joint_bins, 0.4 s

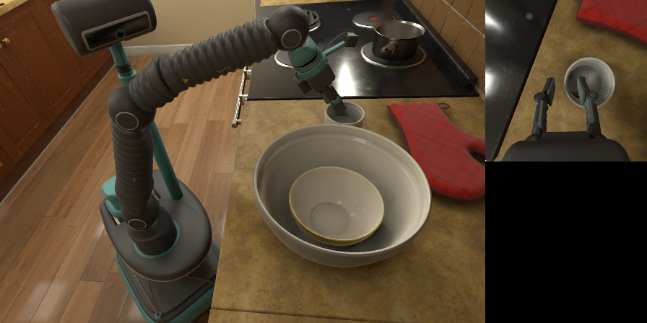R joints -52 11 63 7 75 163, 407 485 960, 22 48 -85, 93 -37 3, 40. Torso joints 150. Camera 746 -34 1383, -58 39 -72, 63 77 -9

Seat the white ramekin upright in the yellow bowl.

128 128 129 128 127 128 0 128
